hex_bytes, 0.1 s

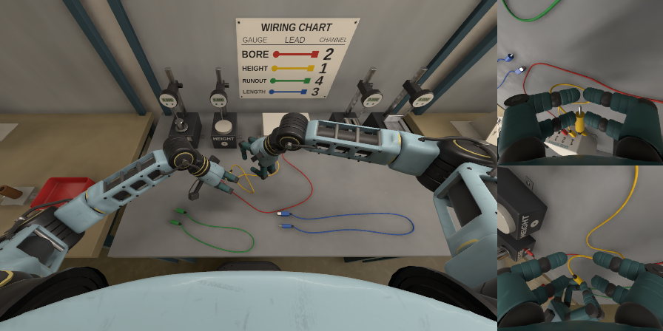R 7 503 334, -43 88 20, 56 43 -71, 29, tips 19 -22 109, 19 23 109, -19 22 109, -19 -23 110. L -73 548 271, 43 90 5, -80 35 49, 2, tips 19 11 106, 19 -8 104, -19 -12 106, -19 12 106. Base. Head 0 57. Camera 618, 0 84 54, 100 0 0

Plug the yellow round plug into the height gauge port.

80F7FB7FF8696E76BABD88008008008008008008008008008008008007B978A8298EF86F763FAA800800800800800800800800800800800800800800800800800
